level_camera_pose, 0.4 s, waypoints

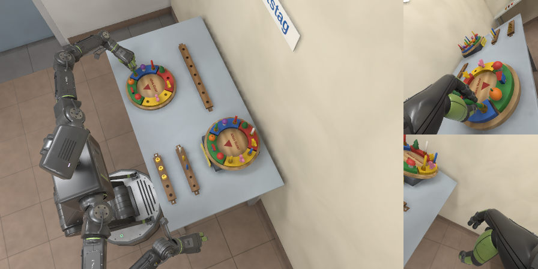R -27 1477 75, 5 100 1, 97 -5 23, 60, tips 15 9 125, 24 84 126, 6 84 125, -10 40 66, -21 39 60. L -390 1611 1015, 24 96 -12, -83 27 48, 2, tips 15 -37 124, 23 -51 125, 6 -56 125, -11 -43 56, -22 -41 51. Base. Camera 1712, 1 93 36, 100 -1 0
R493869269505600501597495523060t500500500i500500500m500500500r500500500l500500500 L403903504524596488417527548002t500500500i500500500m500500500r500500500l500500500 B500500500

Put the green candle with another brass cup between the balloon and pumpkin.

Rm500501500r500500499 L404903503515599493415517549000t497491498i499502499m500509495l500500501
